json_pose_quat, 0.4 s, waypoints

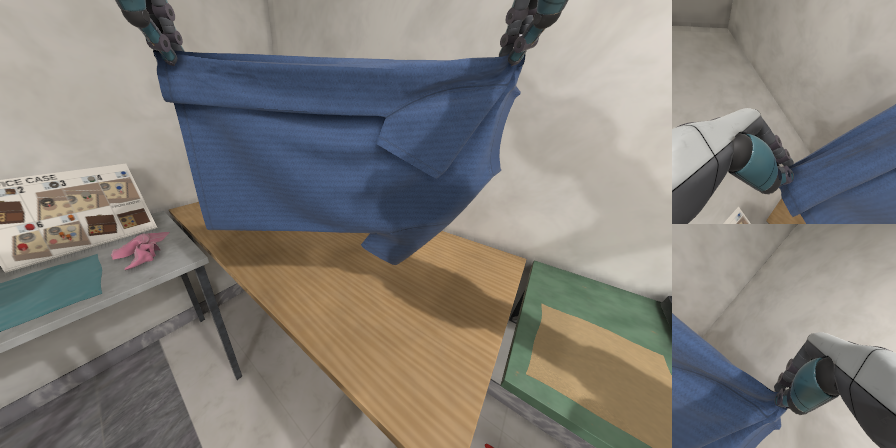R 758 -316 578, 57 -9 -82, 82 8 57, 0, tips 21 47 154, 30 63 155, 6 61 155. L 746 284 577, 57 1 -82, -82 -1 -57, 0, tips 22 -46 153, 30 -64 155, 6 -61 153. Base. Head 0 28. Camera 266 -1 489, 88 0 -47, 0 -100 0
{"right": {"position": [0.758, -0.316, 0.578], "rotation": [0.251, 0.655, 0.692, 0.171], "gripper": 0.000, "thumb": [0.021, 0.047, 0.154], "index": [0.030, 0.063, 0.155], "middle": [0.006, 0.061, 0.155]}, "left": {"position": [0.746, 0.284, 0.577], "rotation": [0.211, -0.680, 0.670, -0.210], "gripper": 0.000, "thumb": [0.022, -0.046, 0.153], "index": [0.030, -0.064, 0.155], "middle": [0.006, -0.061, 0.153]}, "base": [0.000, 0.000, 0.000], "head": [-0.001, 0.488]}

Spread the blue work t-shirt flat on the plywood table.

{"right": {"position": [0.758, -0.315, 0.579], "rotation": [0.251, 0.655, 0.692, 0.170], "thumb": [0.023, 0.065, 0.148], "index": [0.029, 0.052, 0.151], "middle": [0.007, 0.055, 0.152]}, "left": {"position": [0.746, 0.285, 0.578], "thumb": [0.025, -0.076, 0.141], "index": [0.029, -0.041, 0.145], "middle": [0.007, -0.054, 0.149]}, "base": [0.009, 0.028, -0.037]}
